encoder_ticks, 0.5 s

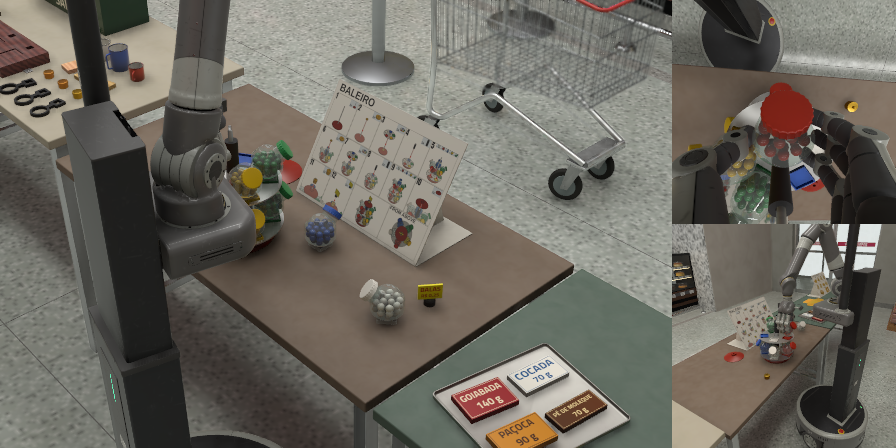R joints -32 18 35 135 -23 35 -37, 211 342 246, -4 4 -100, -26 97 4, 71, tips 0 -49 176, 30 35 178, 0 46 178, -30 33 178. Torso joints 891. Base. Camera -460 -1587 1493, 38 72 -58, 88 -47 -1
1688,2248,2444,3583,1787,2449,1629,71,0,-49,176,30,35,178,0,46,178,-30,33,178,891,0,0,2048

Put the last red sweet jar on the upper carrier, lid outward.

1708,2261,2449,3588,1803,2429,1610,56,0,-23,171,30,21,175,0,33,176,-30,20,175,891,0,0,2048
